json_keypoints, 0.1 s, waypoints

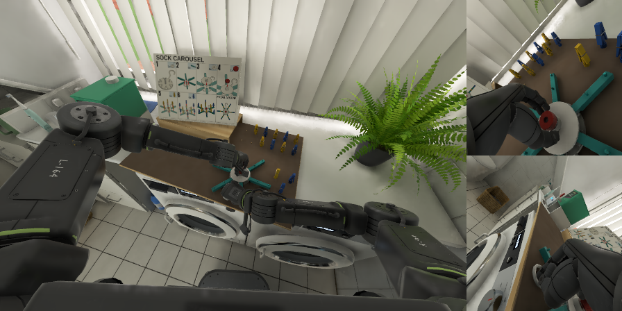R 400 31 24, 35 9 -93, 47 85 26, 0, tips 18 37 68, 14 40 105, 5 37 62, -9 34 56, -19 33 50. L 502 -12 60, -2 0 -100, -87 49 2, 34, tips 13 -16 104, 20 -62 105, 5 -63 105, -8 -34 55, -18 -33 50. Base. Head 2 49. Camera 132 4 581, 65 3 -76, 4 -100 0
{"right": {"points": [358.3, 19.4, 135.5, 395.4, 22.2, 21.0, 404.7, 39.1, 26.2], "thumb": [17.8, 37.2, 67.7], "index": [14.4, 40.1, 104.6], "middle": [4.8, 36.5, 62.5], "ring": [-8.6, 34.0, 55.6], "little": [-18.8, 32.6, 50.3]}, "left": {"points": [504.1, -12.0, 179.9, 478.1, 1.3, 60.5, 525.0, -25.2, 59.5], "thumb": [12.9, -15.9, 104.5], "index": [19.6, -62.2, 105.2], "middle": [5.4, -62.6, 104.9], "ring": [-8.4, -34.0, 55.2], "little": [-17.6, -32.9, 49.9]}, "base": [0.0, 0.0, 0.000], "head": [0.039, 0.860]}

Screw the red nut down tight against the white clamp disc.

{"right": {"points": [358.6, 18.4, 136.4, 395.7, 21.3, 21.9, 405.0, 38.2, 27.1], "thumb": [17.4, 36.9, 67.0], "index": [14.7, 40.0, 104.2], "middle": [4.8, 36.5, 62.4], "ring": [-8.6, 34.0, 55.5], "little": [-18.5, 32.6, 50.6]}, "left": {"points": [503.2, -12.3, 180.4, 478.0, -13.8, 60.5, 527.8, -12.0, 60.4], "thumb": [12.9, -18.9, 104.5], "index": [19.6, -59.2, 105.2], "middle": [5.4, -59.6, 104.9], "ring": [-8.4, -34.1, 55.1], "little": [-18.2, -32.9, 49.4]}, "base": [0.1, -0.1, 0.001], "head": [0.034, 0.859]}
